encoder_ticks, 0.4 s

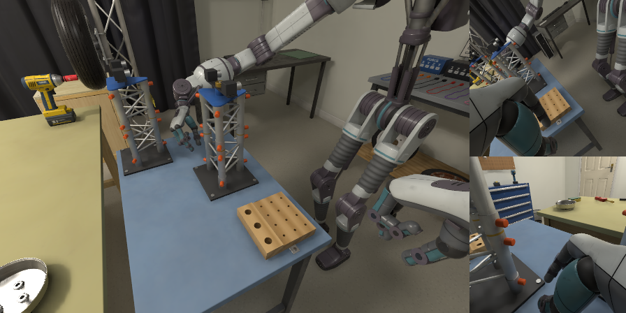R joints 46 42 -45 68 106 -58 -32, 685 -246 782, -33 49 -81, 81 59 3, 13, tips 20 35 153, 24 82 157, 9 54 93. L joints 51 83 -55 105 118 -66 -81, 484 440 965, 0 0 -100, 1 100 0, 9, tips 21 -37 153, 23 -80 155, 8 -55 93. Torso joints 546. Base. Camera 797 528 1283, -29 -75 -60, -93 36 -1
2573,2524,1540,2820,3256,1385,1686,13,20,35,153,24,82,157,9,54,93,2627,2989,1418,3245,3390,1300,1121,9,21,-37,153,23,-80,155,8,-55,93,546,0,0,2048

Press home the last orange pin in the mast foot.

2541,2672,1549,3031,3192,1460,1748,10,21,36,153,24,80,155,9,54,92,2627,2989,1418,3246,3389,1300,1122,10,21,-38,153,23,-80,155,8,-55,93,546,0,0,2048
